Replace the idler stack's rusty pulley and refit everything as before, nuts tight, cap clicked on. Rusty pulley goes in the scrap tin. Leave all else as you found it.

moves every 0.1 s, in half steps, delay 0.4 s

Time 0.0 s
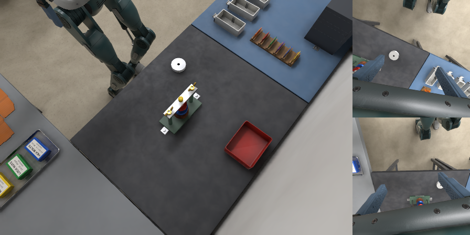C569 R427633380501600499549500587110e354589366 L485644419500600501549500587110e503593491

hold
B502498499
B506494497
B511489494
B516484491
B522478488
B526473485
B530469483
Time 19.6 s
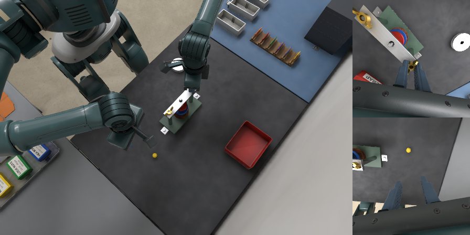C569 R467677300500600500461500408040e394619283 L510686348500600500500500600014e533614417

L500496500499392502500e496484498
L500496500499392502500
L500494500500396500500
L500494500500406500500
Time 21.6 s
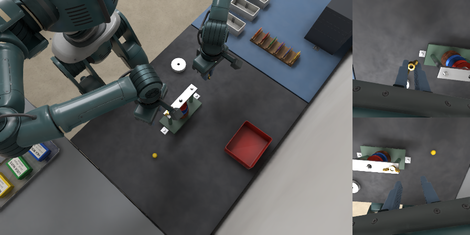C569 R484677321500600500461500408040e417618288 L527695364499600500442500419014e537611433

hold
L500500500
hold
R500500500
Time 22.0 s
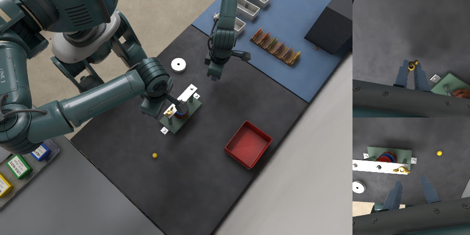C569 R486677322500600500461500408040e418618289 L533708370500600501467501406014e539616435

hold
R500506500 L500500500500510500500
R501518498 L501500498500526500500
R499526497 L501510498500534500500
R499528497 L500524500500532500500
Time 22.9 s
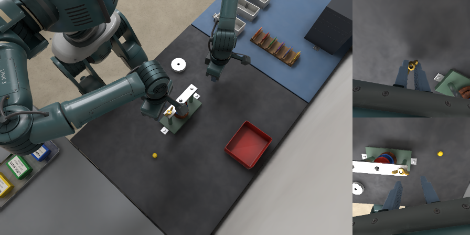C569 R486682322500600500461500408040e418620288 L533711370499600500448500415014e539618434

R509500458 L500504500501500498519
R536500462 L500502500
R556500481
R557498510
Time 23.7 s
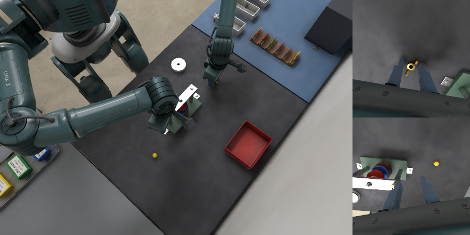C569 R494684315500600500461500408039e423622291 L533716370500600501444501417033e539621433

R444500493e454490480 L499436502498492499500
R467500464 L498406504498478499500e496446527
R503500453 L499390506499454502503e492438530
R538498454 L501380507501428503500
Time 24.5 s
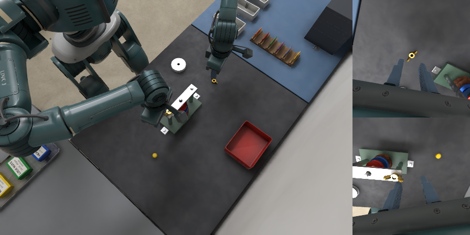C569 R487684316500600500461500408040e418621289 L533694371500600500466500406036e537607440

R466498543 L500496509501412503500
R444498524 L501500507500432500500
R443500494 L499500506500458500500
R464500465 L499500502500482500500
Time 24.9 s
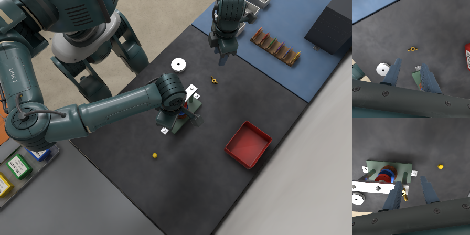C569 R495684318499600500461500408039e425621292 L534679373500600500540500408042e535599444

R501500452 L501500498500496500500
R536500453
R556500476
R558500504
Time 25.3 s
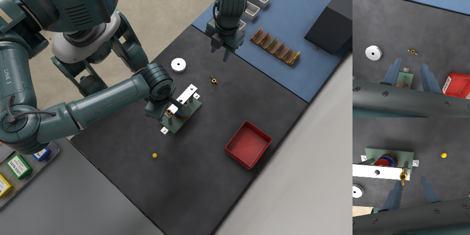C569 R485683321500600500461500408040e417621288 L534678375500600500575500434042e535598445

R535500533
R500498549 L499500502
R467498544
R445498526
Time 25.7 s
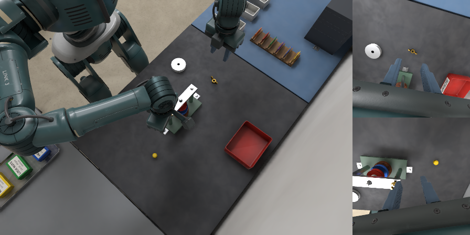C569 R492684314499600500461500408040e423621291 L534678374500600500575500434042e535597445

R444500497
R463500466
R497500452
R533500451
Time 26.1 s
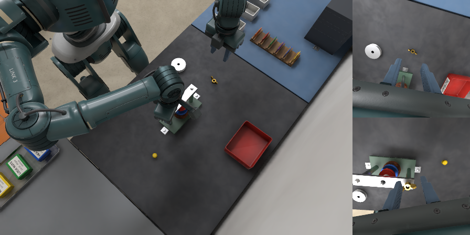C569 R491683322500600500461500408040e422621290 L534679374500600500575500434042e535598445

R555500474
R559500502
R538500532e541494520
R502498550e514488509
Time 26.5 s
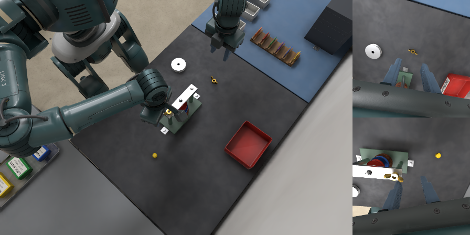C569 R486683316500600500461500408040e418621288 L534678374500600500575500434042e535598445

R472498544
R448500524
R450498507
R470500499
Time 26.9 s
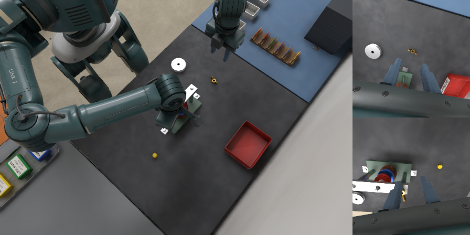C569 R495683318499600500461500408039e425620292 L534678374500600500575500434042e535597445

hold
hold
hold
hold
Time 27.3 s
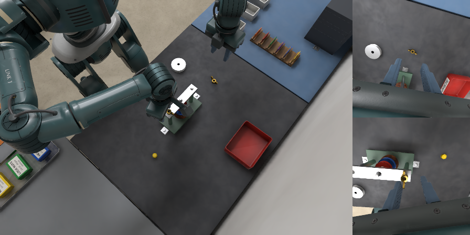C569 R487683322500600500461500408040e420620289 L534678374500600500575500434042e534598445

R512500503500482500500
R523502507500466500500
R529508510500460500500
R527512509500462500500
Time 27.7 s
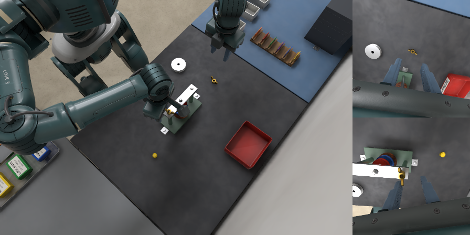C569 R486683322500600500461500408040e419620289 L534679374500600500575500434042e534598445

R515512505500476500500
R505508503500492500467
hold
R500500500
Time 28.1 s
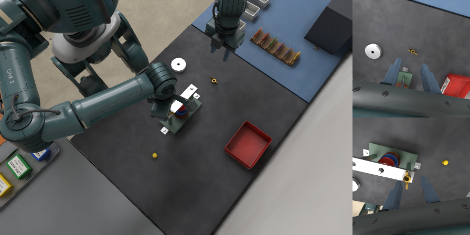C569 R491684324500600500484500401040e425621291 L534679374500600500575500434042e534598445

hold
hold
hold
R501500498501494498500
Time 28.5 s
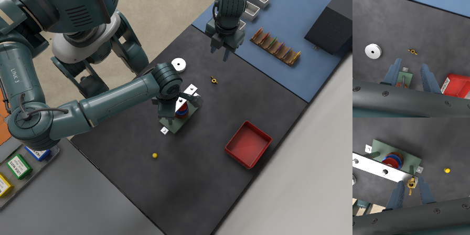C569 R492686324499600500491500400021e426622292 L534679374500600500575500434042e534598445

R501498498501466498500
R501498498500432500500
R501498498500410500500
R501496498501396498500
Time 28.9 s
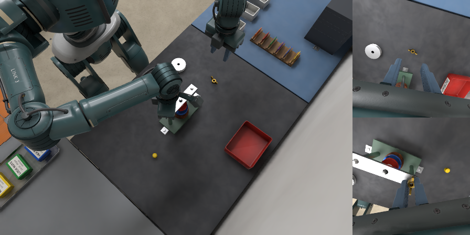C569 R492686324499600500491500400014e425622292 L534679374500600500575500434042e534598445

R501496498501392498500e498496499
R501496498501392498500
R501494498501392498500
R501494498501394498500
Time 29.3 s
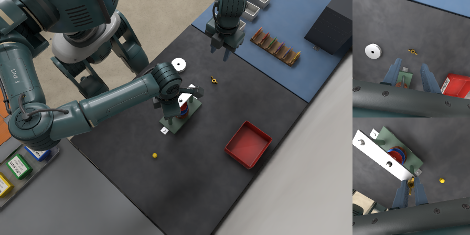C569 R492686324499600500542500409014e425623292 L534679374500600500575500434042e534598445

R502494496501406498500
R501494498500422500500
R500500500500454500500
hold
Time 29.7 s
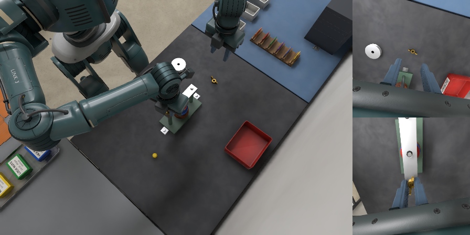C569 R492686325500600500594500466014e425623291 L534679374500600500575500434042e535598445

R500500500
R500500500500500500500
R499498497 L499500497
R500486491500506500500 L487500485
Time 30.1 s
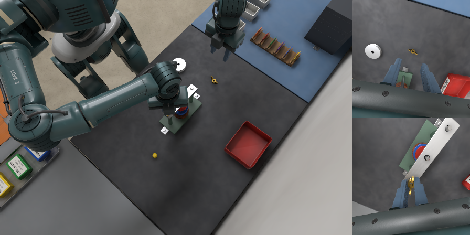C569 R492685324500600500599500512014e425624291 L534679374500600500575500434042e535598445

R498478477500514500500 L470500465
R496486445500532500500 L448500441
R493508414502552501500 L431500422
R494548390502566501500e468520484 L419500407
R493586378500572500500e471532486 L411500399
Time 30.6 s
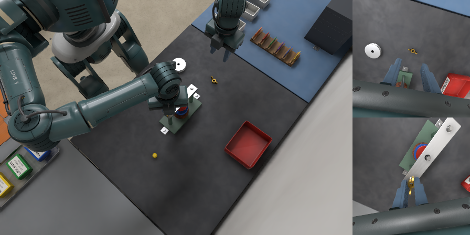C569 R493683323500600500600500509014e424622291 L532679372500600500575500434042e534597441

R493602386498568499500 L414504402
R495598402498558499500 L424506414
R496570436498538499500 L444506437
R499542466498522499500 L463506457
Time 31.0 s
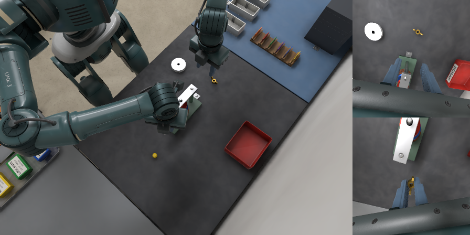C569 R491689303500600501595501469014e417626288 L517678355500600500575500434042e529596420

R501518489 L481504480
hold
hold
hold
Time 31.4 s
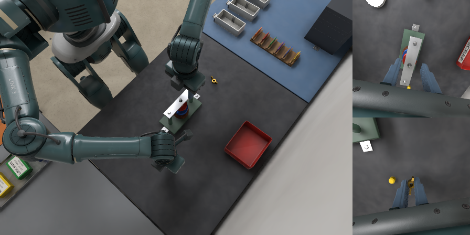C569 R489706285500600501577500437014e416634288 L502680338500600501575500434042e521599405

hold
hold
L502498501
hold
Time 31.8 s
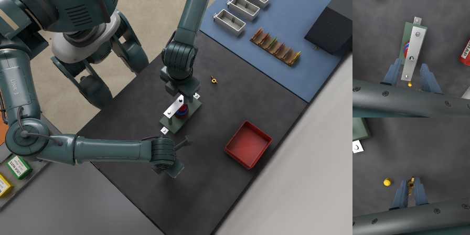C569 R489708285500600500576500435014e417634288 L501680337500600500575500434042e521599404

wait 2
R500508500 L502510501
R502516501 L502520501
R502524501 L502532501
R500526500 L500536500
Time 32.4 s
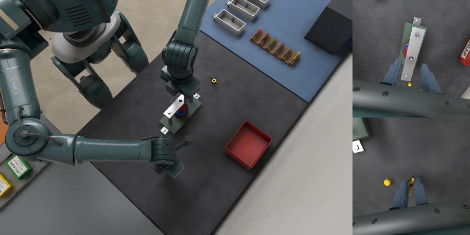C569 R490708285500600500576500435014e417634288 L501680337500600500575500434042e521599404

R498526499 L500532500
R500520500 L500522500
R500512500 L500514500
R500506500499502502519 L500508500500502500476
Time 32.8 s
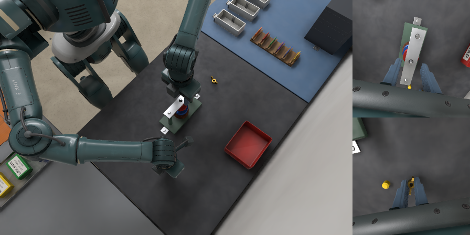C569 R490712285500600500576500435014e417636288 L501686337500600500575500434042e521602403

hold
R500500500500500500500 L500500500500500500500
hold
hold
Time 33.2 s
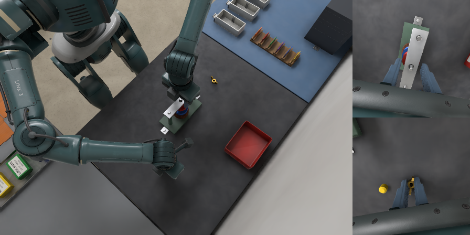C569 R490715285500600500576500435014e418638289 L501689337500600500575500434040e522603402

hold
R500496500 L500496500
R500478500 L500480500
R501454503500502500500 L501464503
R504420515497514496500 L506452514e502466523
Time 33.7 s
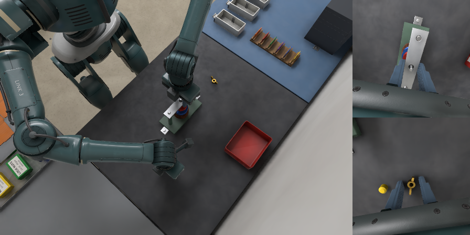C569 R490715285500600500576500435033e418638289 L501689337500600500575500434028e522603402

R507396532495528493500 L513450533
R515386556491550487500 L526468561
R520394579490572480497 L538492587
R523420589491582473500 L545518600
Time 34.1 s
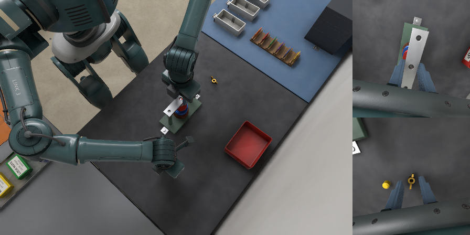C569 R490706286501600499573499432033e416633288 L502683338500600500575500434028e522599405

R522448591494582471500 L547534601
R524470592498584468500e531496513 L544556597
R524486592500584464500e541530516 L542576592e528528569
R524498592503582462500e552540521 L538590585e532548562
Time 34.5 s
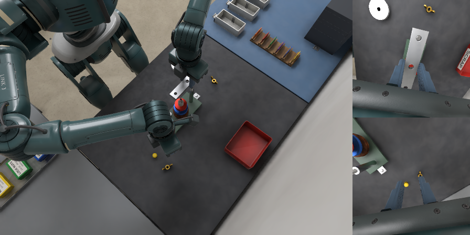C569 R494683301514598489533485407033e415623287 L509680355500600500575500434028e528595421

R522502587506578461500 L531592569e535576557
R520504577507568463500 L520586550e528588547
R515502556507548472500 L512558526e515564528
R509500531506528483500 L503526508e505534507
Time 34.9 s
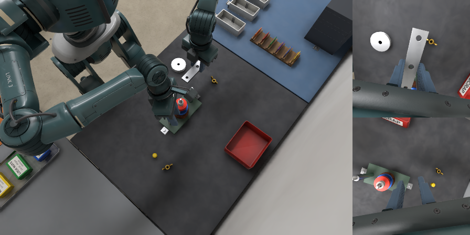C569 R499679321529593475470484406030e423626290 L518695375500600500575500434028e535602437

R503500512504514491500 L498506499e502512501
R500500504502504496500 L499500497
R500500500
hold
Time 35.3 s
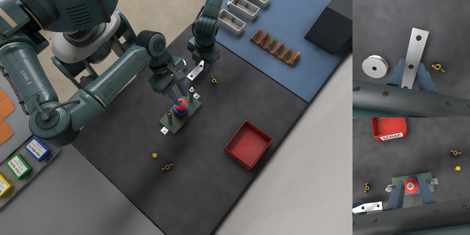C569 R503679334537587467436499423030e432630296 L521708382500600500575500434028e539615444

L500500500
hold
hold
R498502499
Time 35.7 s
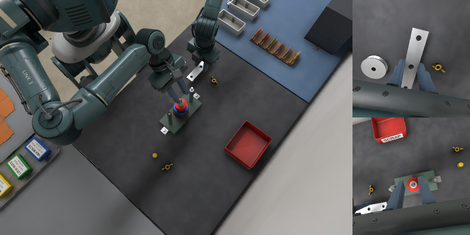C569 R503679334538587467434500424030e432630296 L520708381500600500575500434028e539616444

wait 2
R500502500 L500500500
R501512503 L500506500
R501524503 L500514500e503520504
R499538502 L503524499e504532502
R500546500 L503528499e503530499
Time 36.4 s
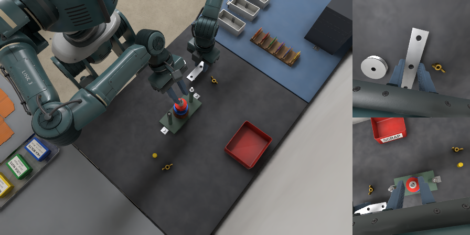C569 R503680334538587467435500424030e432630296 L520708382500600500575500434028e540616444

R500542500 L500524500
R499532502 L500518500
R500518500 L500512500
R500508500500500500479 L500506500500502500512
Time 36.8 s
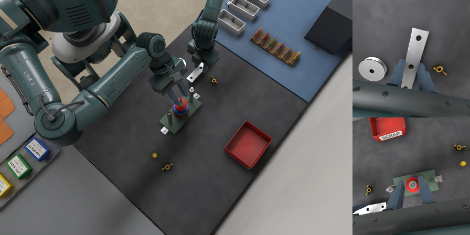C569 R503687335538587467435500424030e432634296 L521713381500600500575500434028e540621444

hold
hold
hold
hold
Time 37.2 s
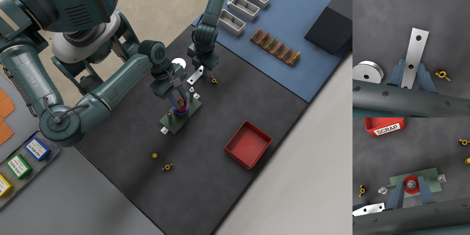C569 R503692335538587467435500424030e432636297 L521715381500600500575500434028e540622443

hold
R500496500 L500498500
R500478500 L498478499
R498454499 L496452494499506497500
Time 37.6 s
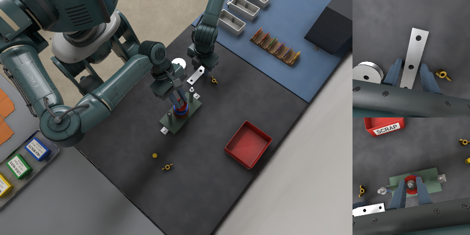C569 R503692335538587467435500424018e432636297 L521716381500600500574500433040e540623443

R495426493 L490420475495524493500
R486412484 L480398455491544487505
R463432462 L471386432490568480500e485434462
R442470441 L462388413492586471508e478428440
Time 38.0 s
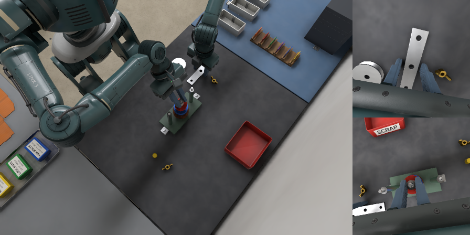C569 R503687335538587467435500424018e432634296 L520711381501600500573499432040e540620444

R424534418 L457412401495596464500e471440419
R413586409 L455440396496600458500e463454406
R411614408 L457470397500596455500
R417616415e373540482 L460490405505588453500
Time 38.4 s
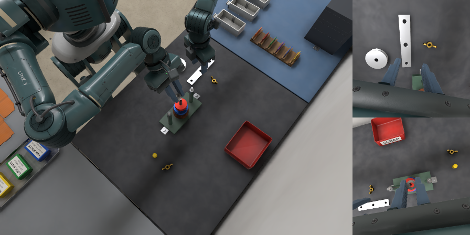C569 R497674329538587467435500424018e423628290 L516691370510599491542487410049e537607437

R430604430e400530496 L466498419507574459500
R449578449e428520501 L475500437507556468500
R474546472e463512502 L485500462503534479500
R490518488 L494500484501516489500
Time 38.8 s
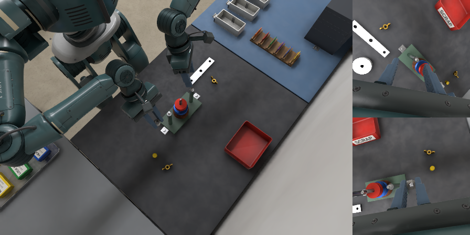C569 R479692310538587467435500424018e395637283 L507680348529593476467486407052e528600416

L499500497
hold
hold
hold
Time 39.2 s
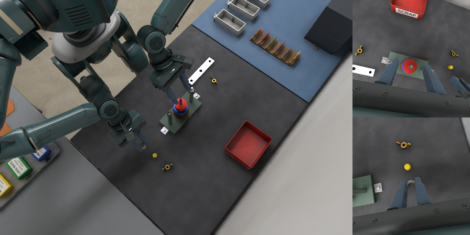C569 R470706300538587467435500424018e385639283 L502680336537587467435500424052e523598407

R502506501 L500516500
R502516501 L499536502
R502526501 L500554500
R500528500 L500564500
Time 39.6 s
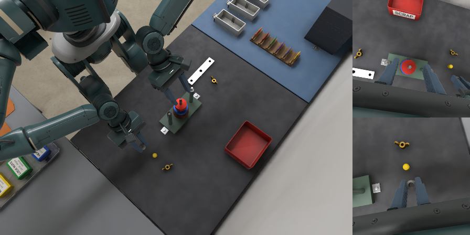C569 R469706300538587467435500424018e385639283 L502680336538586467434500425052e523598407

R500524500 L500558500
R500520500 L500542500e496524485
R500512500 L500524500e497510492
R500506500501502498512 L500510500500500500479
